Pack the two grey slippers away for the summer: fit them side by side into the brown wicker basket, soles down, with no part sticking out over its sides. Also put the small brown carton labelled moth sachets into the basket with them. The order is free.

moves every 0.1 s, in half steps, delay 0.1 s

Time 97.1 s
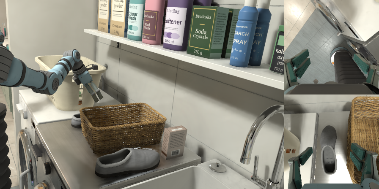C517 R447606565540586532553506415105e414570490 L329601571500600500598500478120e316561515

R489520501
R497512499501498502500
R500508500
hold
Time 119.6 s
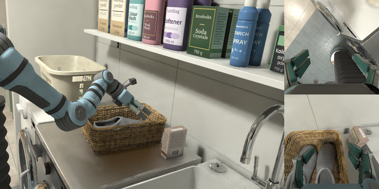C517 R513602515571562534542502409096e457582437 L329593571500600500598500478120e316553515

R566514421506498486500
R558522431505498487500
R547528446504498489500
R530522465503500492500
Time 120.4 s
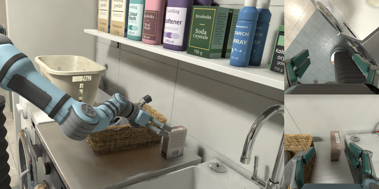C517 R530609495577550540545502411096e465574416 L329593571500600500598500478120e316553515

hold
hold
R504510498
R511524495
R520542495499498498500
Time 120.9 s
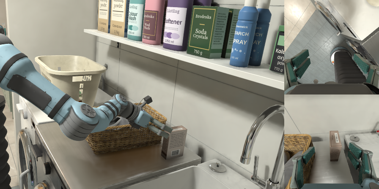C517 R531611495577550539544502410096e464576417 L329593571500600500598500478120e316553515

R527558496500498496500
R525564497501498493500
R520560499503498492500
R518548505502498495500
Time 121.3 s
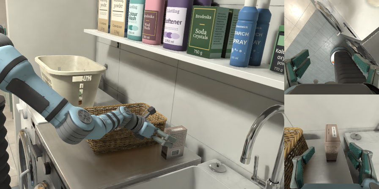C517 R536621494578548540546501411096e460580421 L329593571500600500598500478120e316553515

R515536508501498497500
R508522507
R504512504500500500468
R504506503
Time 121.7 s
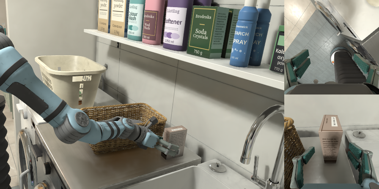C517 R539629495579545542547500412096e457584428 L329593571500600500598500478120e316553515

R501504502
hold
hold
hold
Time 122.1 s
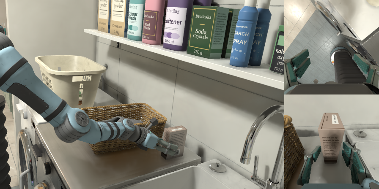C517 R539630496579545542547500412064e457584429 L329593571500600500598500478120e316553515

R500498500500500500471
hold
hold
R500500500
hold
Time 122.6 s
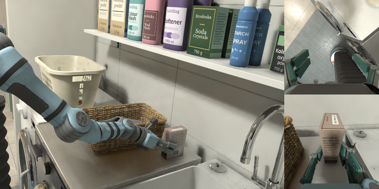C517 R540630496579545542547500412039e457584429 L329593571500600500598500478120e316553515

R500500500
R502492499500500500496
R504478498503502501500
R506454499508508503500
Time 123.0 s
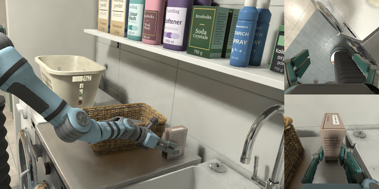C517 R540628496579545542546501411039e457583428 L329593571500600500598500478120e316553515

R507428501512516507500
R503412501517522512500
R496414504521522516500
R487422506524522517500
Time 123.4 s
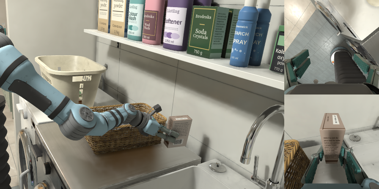C517 R540614496580547536535513407039e461579425 L329593571500600500598500478120e316553515

R480434510524524517500
R477438512523524520500
R475444512525522519500
R473452513525522519500
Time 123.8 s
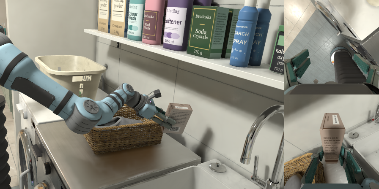C517 R535599498579553531513535407039e466573425 L329593571500600500598500478120e316553515

R474458515524522517500
R475464517526522516500
R474466520526524516500
R474470520527524518500
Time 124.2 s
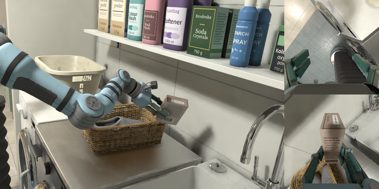C517 R530591502577558528492552415039e466572430 L329593571500600500598500478120e316553515

R475474521528522515500
R473478522528522515500
R470480521526522516500
R470482520526522516500
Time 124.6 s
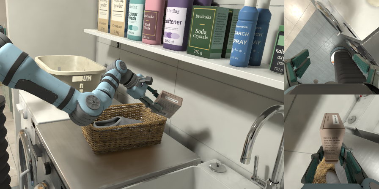C517 R524586506574561528472565430039e464573437 L329593571500600500598500478120e316553515

R468486520526522516500
R468490520526522516500
R468490520526522516500
R466492521523522515500
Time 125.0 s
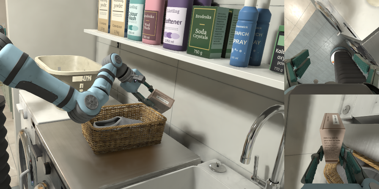C517 R517583511571565528453573450039e461574443 L329593571500600500598500478120e316553515

R463496520524524517500
R465498520524524517500
R465498520524522517500
R466498517522522518500
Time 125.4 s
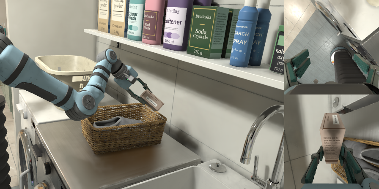C517 R509583515567569527437573473039e457576450 L329593571500600500598500478120e316553515

R466500517522524518500
R464502518522524518500
R466504517521524516500
R468506516522524518500
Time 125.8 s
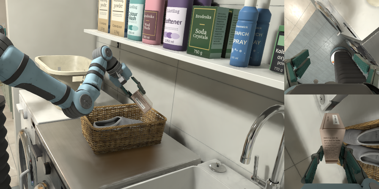C517 R503583518564572527426567494039e454576454 L329593571500600500598500478120e316553515

R469508518522526518500
R470512517522526518500
R470514517521526516500
R472518516521524516500
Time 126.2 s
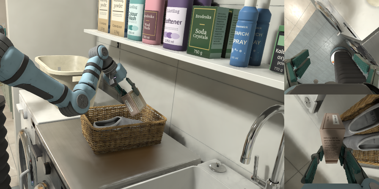C517 R495586522559576528419555523039e449578460 L329593571500600500598500478120e316553515

R474520515523524515500
R474522515523526515500
R476524514521526516500
R474526511520526517500
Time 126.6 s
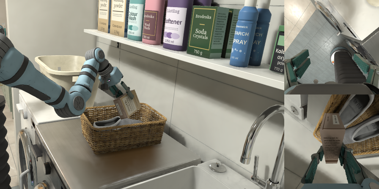C517 R490591526556578529421539546039e445580461 L329593571500600500598500478120e316553515

R472526507520526517500
R469526504518528518500
R469524500513528518500
R467522496512528519500
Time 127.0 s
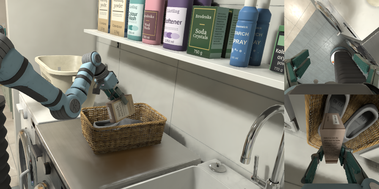C517 R484597527551581528429522567039e441583462 L329593571500600500598500478120e316553515

R465520493512530519500
R463520489510530520500
R467516487506526517500
R473512491504520513500
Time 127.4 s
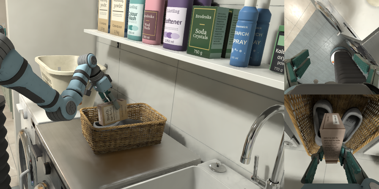C517 R477600525547585525441509580039e439584462 L329593571500600500598500478120e316553515

R484508495503512510500
R491504495501506506500
R496502497
R497500499500502500500
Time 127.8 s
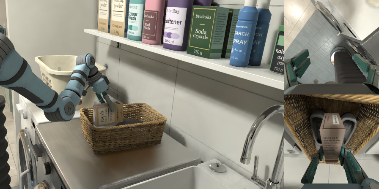C517 R474602524543587523447504585039e437585462 L329593571500600500598500478120e316553515

hold
hold
hold
R496510500504502503500
R493522499505502506500
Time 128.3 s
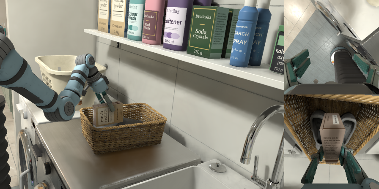C517 R474602524543587522448504585039e437586462 L329593571500600500598500478120e316553515

R487530497506504508500
R483536493504506509500
R486532494504506507500
R490528494504504507500
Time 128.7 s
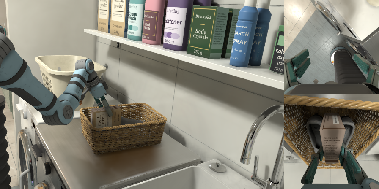C517 R471609524540589524451498587039e436589459 L329593571500600500598500478120e316553515

R494528496503504505500
R499526498504504504500
R502526499
R503528501
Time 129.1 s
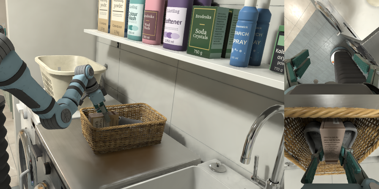C517 R470615523537589525455494589039e436590456 L329593571500600500598500478120e316553515

R501528502503500501500
R499528503
R500520500
R500514500
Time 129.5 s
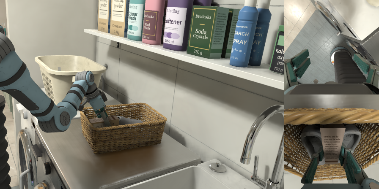C517 R470621523537589526455493589039e435592454 L329593571500600500598500478120e316553515

R501514502
R503512501499500503515
R503512501499500503500
hold
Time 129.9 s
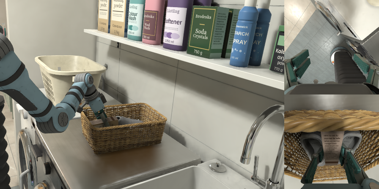C517 R470623523537589526455493589050e435592453 L329593571500600500598500478120e316553515

hold
hold
hold
hold
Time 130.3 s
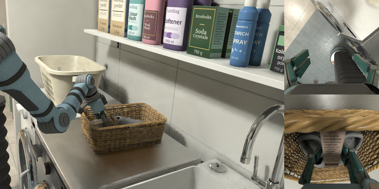C517 R470623523537589526455493589054e435592453 L329593571500600500598500478120e316553515

hold
hold
R500490500
R500476500
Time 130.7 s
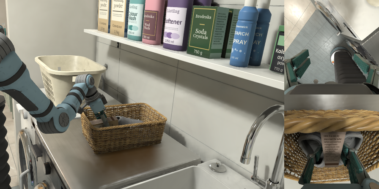C517 R470623523537589526455493589054e435592453 L329593571500600500598500478120e316553515

R500464500503502501500
R500456500506502504540
R496440502512504510540
R494428505517506516540
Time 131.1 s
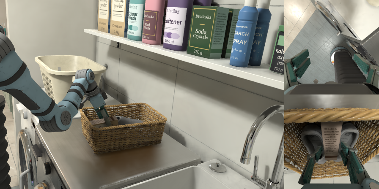C517 R470615523535589529456489589065e439590454 L329593571500600500598500478120e316553515

R489418510521508521540
R487416513524508522528
R487422513523508520500
R487432511520506517500
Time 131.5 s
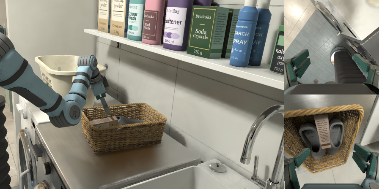C517 R468597525525587542464469588120e447583455 L329593571500600500598500478120e316553515

R490454507512504512500
R493472504508502507500
R496484502
R498492501
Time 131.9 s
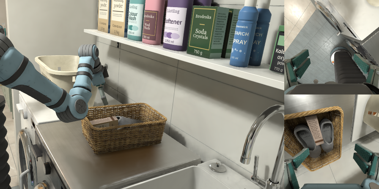C517 R466589526521585548469459586120e450581455 L329593571500600500598500478120e316553515

R498496501501502502500
hold
hold
hold
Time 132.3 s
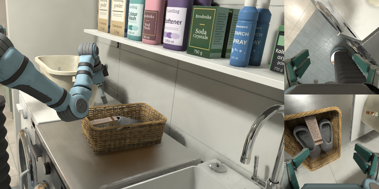C517 R466588527520585549470458586119e450580455 L329593571500600500598500478120e316553515

hold
hold
hold
hold
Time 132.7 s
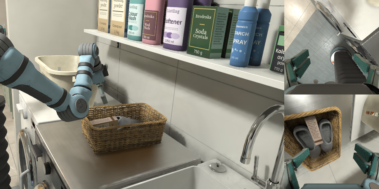C517 R466588527520585549470458586119e450580455 L329593571500600500598500478120e316553515

hold
hold
hold
hold
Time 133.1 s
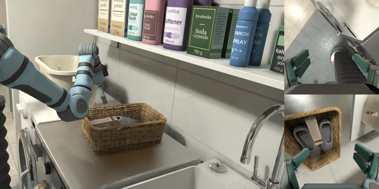C517 R466588527520585549470458586120e450580455 L329593571500600500598500478120e316553515

done
